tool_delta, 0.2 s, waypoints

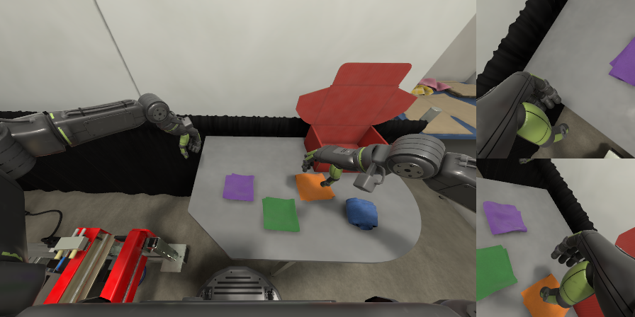R 236 397 288, -5 100 8, -58 -10 81, 50, tips 15 14 125, 21 79 125, 4 79 125, -13 80 122, -28 81 110. L -186 449 437, -6 97 -24, -46 -24 -85, 34, tips 14 -22 124, 21 -72 125, 4 -72 125, -13 -72 122, -27 -74 109. Base. Head 0 48. Camera 1360, 0 74 67, 100 0 0

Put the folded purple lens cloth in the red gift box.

R500500500500500500499t500500500i500500500m500499500r500500500l500500500 L526497499497494515505t501503500i500497500m500497500r500497500l500497500 B500500500
